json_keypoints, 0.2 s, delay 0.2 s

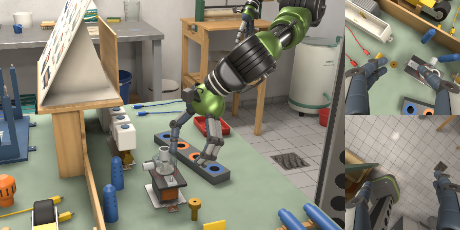R 326 -442 172, 16 -6 -99, -24 -97 3, 126, tips 0 -75 146, 12 74 147, -12 74 147. L 298 672 151, 21 43 -88, 88 -47 -2, 64, tips 0 41 146, 12 -40 147, -12 -40 147. Base. Camera 121 1376 548, 27 -88 -39, -96 -29 1
{"right": {"points": [307.3, -434.2, 290.1, 343.8, -371.0, 170.0, 309.0, -512.9, 173.7], "thumb": [0.0, -74.8, 145.6], "index": [11.5, 73.6, 146.7], "middle": [-11.5, 73.6, 146.7]}, "left": {"points": [273.0, 620.5, 256.7, 335.5, 652.5, 150.7, 261.2, 691.8, 152.1], "thumb": [0.0, 41.2, 145.9], "index": [11.5, -39.7, 146.7], "middle": [-11.5, -40.3, 146.6]}, "base": [0.0, 0.0, 0.000]}

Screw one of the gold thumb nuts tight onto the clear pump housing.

{"right": {"points": [307.3, -433.9, 290.2, 343.7, -370.9, 170.0, 308.9, -512.7, 173.9]}, "left": {"points": [285.6, 659.7, 237.1, 324.9, 689.0, 119.7, 240.9, 691.1, 122.2], "index": [11.5, -40.0, 146.8], "middle": [-11.5, -39.5, 146.6]}, "base": [0.1, 0.1, 0.000]}
